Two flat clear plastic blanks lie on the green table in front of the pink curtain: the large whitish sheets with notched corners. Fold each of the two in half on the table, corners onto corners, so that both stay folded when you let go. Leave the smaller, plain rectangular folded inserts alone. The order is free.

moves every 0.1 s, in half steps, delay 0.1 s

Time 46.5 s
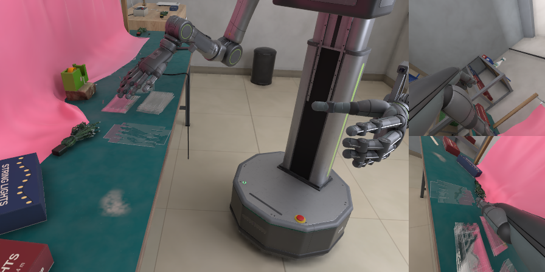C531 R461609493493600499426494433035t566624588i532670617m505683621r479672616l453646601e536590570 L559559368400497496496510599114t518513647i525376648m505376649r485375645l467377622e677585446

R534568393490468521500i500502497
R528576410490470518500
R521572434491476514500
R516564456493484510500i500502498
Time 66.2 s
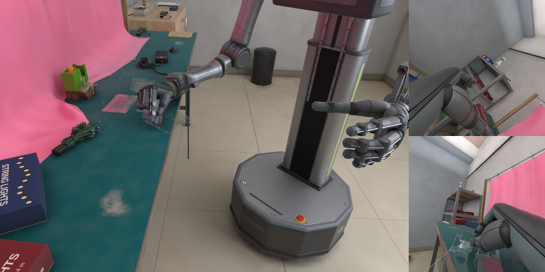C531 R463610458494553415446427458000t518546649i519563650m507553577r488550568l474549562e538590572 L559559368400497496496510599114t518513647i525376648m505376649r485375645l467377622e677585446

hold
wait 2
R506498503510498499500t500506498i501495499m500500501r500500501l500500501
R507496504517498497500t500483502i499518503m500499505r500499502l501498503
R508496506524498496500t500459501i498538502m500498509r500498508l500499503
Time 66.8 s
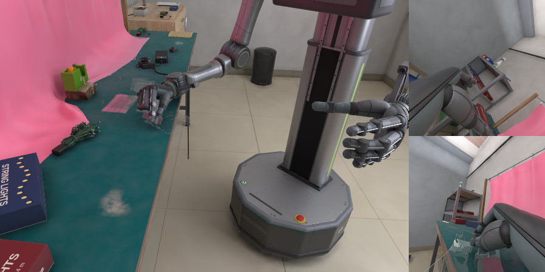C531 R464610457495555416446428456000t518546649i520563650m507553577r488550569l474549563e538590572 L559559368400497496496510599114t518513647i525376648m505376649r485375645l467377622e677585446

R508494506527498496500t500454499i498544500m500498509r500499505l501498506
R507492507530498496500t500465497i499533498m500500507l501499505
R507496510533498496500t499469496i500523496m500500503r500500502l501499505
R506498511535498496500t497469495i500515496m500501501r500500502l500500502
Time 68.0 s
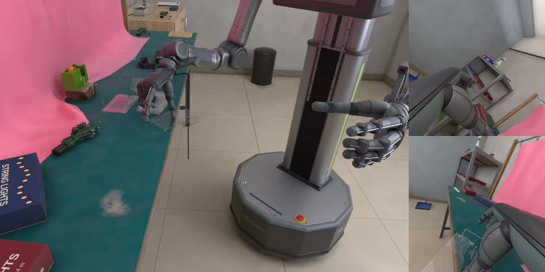C531 R467610462504593463444472422088t515478643i518615650m507552588r488548579l475547571e532588563 L559559368400497496496510599114t518513647i525376648m505376649r485375645l467377622e677585446

R507500510550498493500t503516505
R506496506550496493500t503514504
R506496503550496493500
R504494499550496493500t501503501
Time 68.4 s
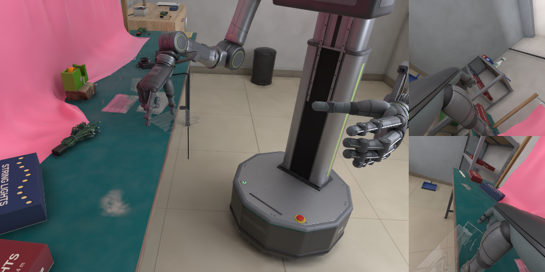C531 R468611465508599488444495417072t517494647i518615649m507552588r488548579l475547571e528585553 L559559368400497496496510599114t518513647i525376648m505376649r485375645l467377622e677585446

R501494493550498493500
R499498490542498494500
R496506490528498497500
R496504493
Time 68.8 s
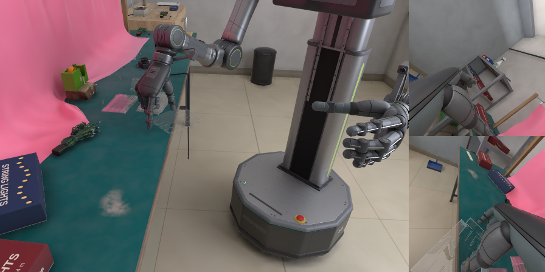C531 R469610464511598513445517418070t518496648i518615649m507552588r488548579l475547571e524581541 L559559368400497496496510599114t518513647i525376648m505376649r485375645l467377622e677585446

R497492497
R499472499
R499452501
R499440499
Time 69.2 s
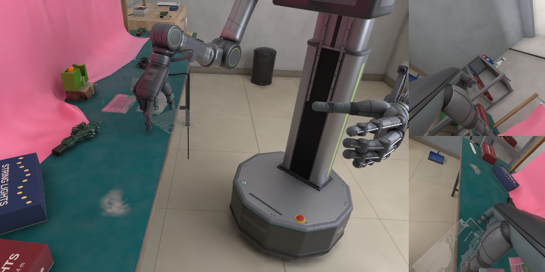C531 R468609464511598517446521418070t518496648i518615649m507552588r488548579l475547571e523579539 L559559368400497496496510599114t518513647i525376648m505376649r485375645l467377622e677585446

R496432496
R489434489
R482440479
R480454477
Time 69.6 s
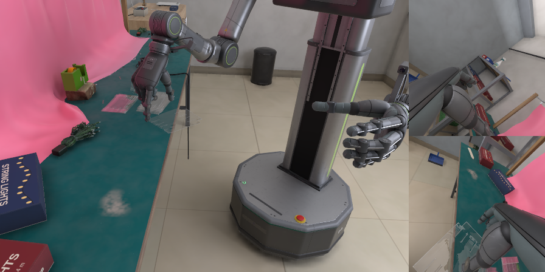C531 R467599463511598517446520418070t518496648i518615649m507552588r488548579l475547571e518576536 L560559368400497496496510599114t518513647i525376648m505376649r485375645l467377622e677585446

hold
hold
hold
R500496503
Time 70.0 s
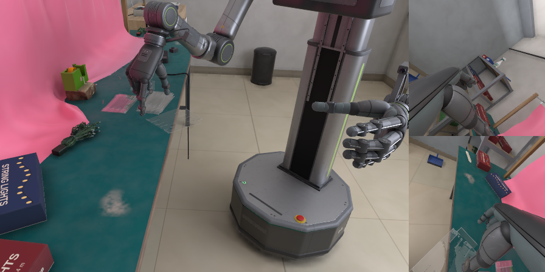C531 R465595460511598517446521418070t518496648i518615649m507552588r488548579l475547571e515574534 L559559368400497496496510599114t518513647i525376648m505376649r485375645l467377622e677585446

hold
hold
R514496517486500506500t500496500i500505500
R530494533472502508500t500493499i500508499
R544492547459502513500t500492499i500508499
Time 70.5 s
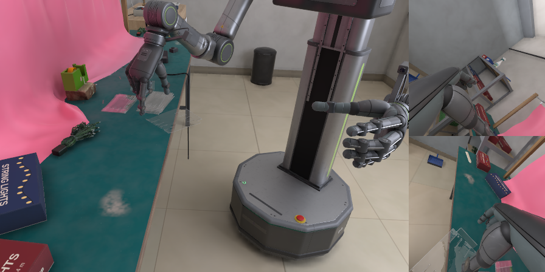C531 R466595460510598515446518418074t518493648i518619649m507552588r488548579l475547571e518576537 L559559367400497496496510599114t518513647i525376648m505376649r485375645l467377622e677585446

R549488552453502515500
R551490551452500517500
R551490551450500515500i500501500
R551492551450502515500
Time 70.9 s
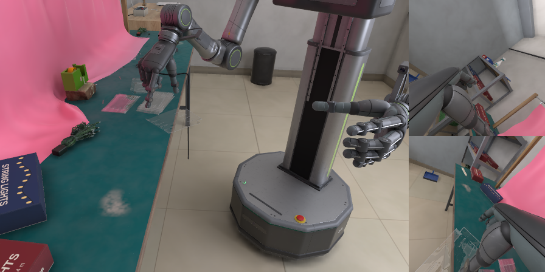C531 R472593467502600491445493417083t518487647i518624647m507552588r488548579l475547571e531586553 L560559368400497496496511599114t518513647i525376648m505376649r485375645l467377622e677585446

R549492552450502515500
R551494554450502515500
R552498555450502515500
R555506555450500515500
